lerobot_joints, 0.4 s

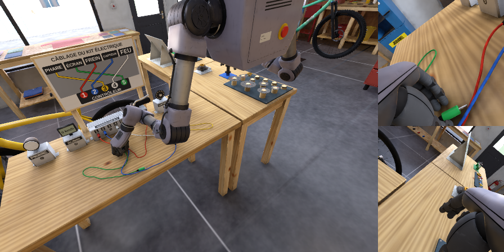R joints -12 26 133 18 -82 18, 400 -329 214, 0 2 -100, 100 0 0, 96, tips 15 -12 123, 26 106 124, 5 106 125, -16 106 122, -40 102 103. L joints -12 21 89 -16 -82 104, 311 512 14, 2 -1 -100, 12 -99 1, 22, tips 15 -28 124, 22 -65 125, 5 -65 125, -11 -40 66, -27 -38 60. Torso joints 619. Base. Camera -430 552 672, 66 -41 -63, -58 -81 -7
{"right_j1.pos": -12.0, "right_j2.pos": 25.8, "right_j3.pos": 133.4, "right_j4.pos": 17.8, "right_j5.pos": -81.7, "right_j6.pos": 18.4, "right_grip.pos": 100, "right_thumb_x.pos": 15.1, "right_thumb_y.pos": -12.2, "right_thumb_z.pos": 123.0, "right_index_x.pos": 25.9, "right_index_y.pos": 105.5, "right_index_z.pos": 124.4, "right_middle_x.pos": 5.0, "right_middle_y.pos": 106.4, "right_middle_z.pos": 125.3, "right_ring_x.pos": -16.1, "right_ring_y.pos": 106.3, "right_ring_z.pos": 121.7, "right_little_x.pos": -39.7, "right_little_y.pos": 102.1, "right_little_z.pos": 103.2, "left_j1.pos": -12.3, "left_j2.pos": 20.8, "left_j3.pos": 89.3, "left_j4.pos": -15.7, "left_j5.pos": -82.4, "left_j6.pos": 103.7, "left_grip.pos": 23, "left_thumb_x.pos": 14.6, "left_thumb_y.pos": -27.9, "left_thumb_z.pos": 124.1, "left_index_x.pos": 22.1, "left_index_y.pos": -64.9, "left_index_z.pos": 125.0, "left_middle_x.pos": 5.0, "left_middle_y.pos": -64.9, "left_middle_z.pos": 124.8, "left_ring_x.pos": -11.3, "left_ring_y.pos": -39.9, "left_ring_z.pos": 66.2, "left_little_x.pos": -27.0, "left_little_y.pos": -37.6, "left_little_z.pos": 59.6, "t1.pos": 618.6, "forward.pos": 0.0, "left.pos": 0.0, "turn_left.pos": 0.0}

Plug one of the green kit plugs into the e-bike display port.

{"right_j1.pos": -12.1, "right_j2.pos": 26.3, "right_j3.pos": 133.6, "right_j4.pos": 18.0, "right_j5.pos": -81.7, "right_j6.pos": 18.7, "right_grip.pos": 100, "right_thumb_x.pos": 15.0, "right_thumb_y.pos": -12.0, "right_thumb_z.pos": 123.1, "right_index_x.pos": 25.9, "right_index_y.pos": 105.4, "right_index_z.pos": 124.4, "right_middle_x.pos": 5.0, "right_middle_y.pos": 106.3, "right_middle_z.pos": 125.3, "right_ring_x.pos": -16.1, "right_ring_y.pos": 106.2, "right_ring_z.pos": 121.8, "right_little_x.pos": -39.7, "right_little_y.pos": 102.0, "right_little_z.pos": 103.2, "left_j1.pos": -12.3, "left_j2.pos": 20.5, "left_j3.pos": 88.8, "left_j4.pos": -15.6, "left_j5.pos": -82.1, "left_j6.pos": 103.8, "left_grip.pos": 9, "left_thumb_x.pos": 15.7, "left_thumb_y.pos": -39.1, "left_thumb_z.pos": 122.2, "left_index_x.pos": 22.1, "left_index_y.pos": -59.7, "left_index_z.pos": 124.1, "left_middle_x.pos": 5.0, "left_middle_y.pos": -60.4, "left_middle_z.pos": 123.8, "left_ring_x.pos": -11.3, "left_ring_y.pos": -39.9, "left_ring_z.pos": 63.2, "left_little_x.pos": -27.0, "left_little_y.pos": -37.6, "left_little_z.pos": 57.6, "t1.pos": 618.2, "forward.pos": 0.0, "left.pos": 0.0, "turn_left.pos": 0.0}
